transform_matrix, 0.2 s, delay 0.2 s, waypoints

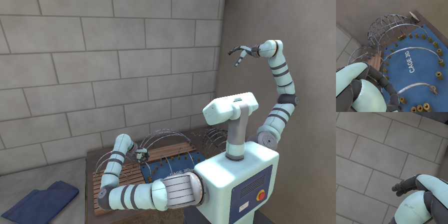R 378 -351 687, 62 35 -70, 78 -28 55, 81, tips 13 -10 103, 18 89 104, 3 90 105. L 468 181 135, -13 -5 -99, -21 98 -2, 0, tips 15 -33 90, 16 -43 91, 6 -37 53. Base. Camera -331 513 827, 78 -48 -40, -53 -85 0
right matrix: 0.007 0.782 0.623 0.378 0.893 -0.285 0.347 -0.351 0.449 0.554 -0.701 0.687; gripper: 0.081; thumb: 0.013 -0.010 0.103; index: 0.018 0.089 0.104; middle: 0.003 0.090 0.105
left matrix: -0.971 -0.206 -0.125 0.468 -0.201 0.978 -0.051 0.181 0.133 -0.025 -0.991 0.135; gripper: 0.000; thumb: 0.015 -0.033 0.090; index: 0.016 -0.043 0.091; middle: 0.006 -0.037 0.053
base: 0.000 0.000 0.000

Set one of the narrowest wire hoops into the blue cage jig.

right matrix: 0.006 0.781 0.624 0.378 0.897 -0.280 0.343 -0.351 0.443 0.558 -0.702 0.687
left matrix: -0.989 0.072 -0.132 0.468 0.074 0.997 -0.010 0.134 0.131 -0.020 -0.991 0.126; thumb: 0.018 -0.050 0.078; index: 0.020 -0.027 0.078; middle: 0.006 -0.036 0.055
base: 0.000 -0.001 0.001
